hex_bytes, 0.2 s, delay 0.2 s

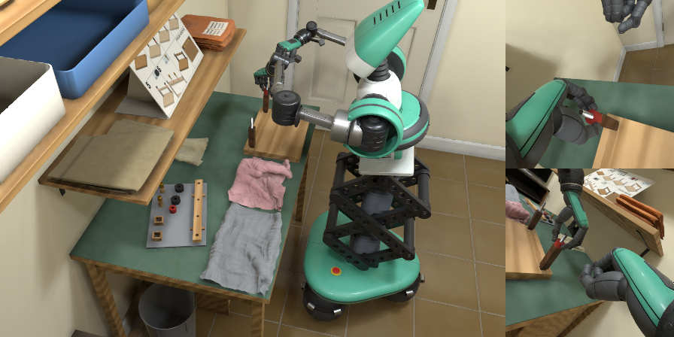R 132 1123 1913, -40 86 -32, -68 -51 -53, 0, tips 35 65 102, 20 42 64, 5 40 64, -10 38 59, -22 37 55. L 66 1143 1754, -1 100 0, 50 1 -86, 19, tips 15 -29 124, 24 -63 125, 7 -64 125, -10 -43 56, -22 -42 51. Base. Camera 1286, 0 67 74, 100 0 0

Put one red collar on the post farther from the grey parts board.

800800800800800800FFF8008008008008008008008008008008008008008008008007FF7F9800800800BD07FE8238038017E28048007D4803800800800800800800800800800
